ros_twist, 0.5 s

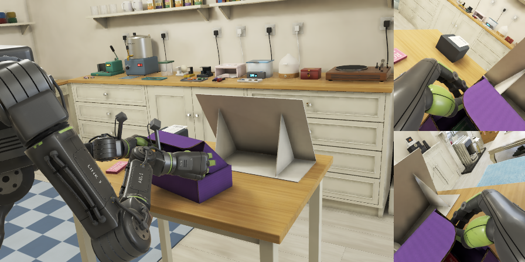R 530 -105 926, 80 47 -39, 51 -86 1, 0, tips 16 38 124, 24 53 125, 7 53 126, -10 43 56, -22 42 51. L 506 111 924, 88 -28 -39, -31 -95 0, 0, tips 16 -39 124, 26 -55 126, 6 -53 124, -10 -43 56, -22 -42 51. Base. Camera -116 -925 1335, 58 76 -29, 78 -62 -8

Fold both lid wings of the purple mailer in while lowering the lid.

right_twist: {linear: {x: -0.008, y: -0.004, z: -0.022}, angular: {x: -0.03, y: 0.05, z: 0.08}}
right_gripper: {position: 0.000}
right_thumb: {thumb_x: -0.001, thumb_y: 0.003, thumb_z: -0.002}
right_index: {index_x: 0.000, index_y: 0.000, index_z: 0.000}
right_middle: {middle_x: 0.002, middle_y: 0.003, middle_z: 0.002}
right_ring: {ring_x: 0.000, ring_y: 0.000, ring_z: 0.000}
right_little: {little_x: 0.000, little_y: 0.000, little_z: 0.000}
left_twist: {linear: {x: -0.010, y: 0.004, z: -0.023}, angular: {x: 0.01, y: 0.07, z: -0.09}}
left_gripper: {position: 0.006}
left_thumb: {thumb_x: -0.002, thumb_y: 0.033, thumb_z: 0.011}
left_index: {index_x: 0.008, index_y: -0.035, index_z: 0.010}
left_middle: {middle_x: 0.001, middle_y: -0.014, middle_z: 0.003}
left_ring: {ring_x: 0.000, ring_y: 0.000, ring_z: 0.000}
left_little: {little_x: 0.000, little_y: 0.000, little_z: 0.000}
cmd_vel: {linear: {x: 0.000, y: 0.000}, angular: {z: 0.000}}
